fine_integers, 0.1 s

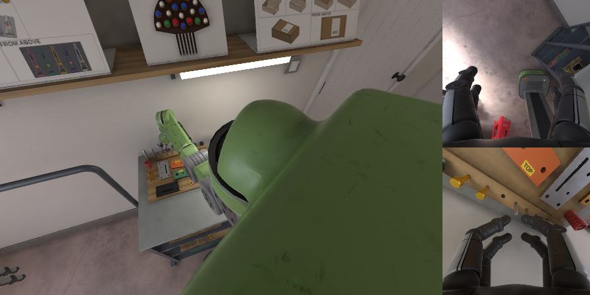R 636 -453 915, 29 -4 -95, 13 99 0, 16, tips 18 -16 146, 18 16 146, -18 16 146, -18 -16 146. L 595 283 1053, 0 0 -100, 0 -100 0, 126, tips 18 74 147, 18 -74 147, -18 -74 147, -18 74 147. Base. Head -61 51. Camera 72 -68 1648, 30 -55 -78, -88 -48 0
63591,-45333,91521,1897,28345,-283,1606,1842,-1605,14646,1842,1601,14632,-1842,1609,14638,-1842,-1621,14636,59527,28250,105323,-31405,3,24,12610,1842,7401,14657,1842,-7409,14653,-1842,-7409,14653,-1842,7409,14653,0,0,0,-10692,8879

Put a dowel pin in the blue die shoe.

63596,-45382,91389,1972,28373,-287,1621,1842,-1628,14654,1842,1610,14618,-1842,1616,14624,-1842,-1629,14622,59516,28246,105332,-31409,3,32,12610,1842,7402,14656,1842,-7410,14652,-1842,-7410,14652,-1842,7410,14652,-3,5,-1,-10689,8878
